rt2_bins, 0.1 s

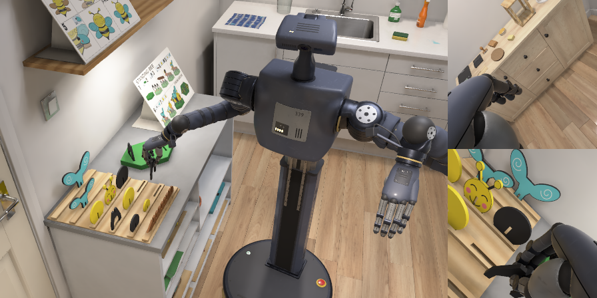R 187 -542 111, 6 -8 -100, 43 -90 9, 2, tips 16 37 124, 21 55 126, 4 54 125, -13 52 122, -28 51 110. L 421 358 457, 0 0 -100, -100 0 0, 96, tips 15 12 123, 21 -106 124, 4 -106 125, -13 -107 122, -28 -104 102. Base. Camera 1286 347 1223, -71 -36 -60, -46 89 2

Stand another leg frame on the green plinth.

0 116 118 128 124 125 141 255 128 128 128 128 128 128 128 128 128 128 128 128 128 128 128 128 128 128 128 128 128 0 128 128 128 128 128 128 128 128 128 128 128 128 128 128 128 128 128 128
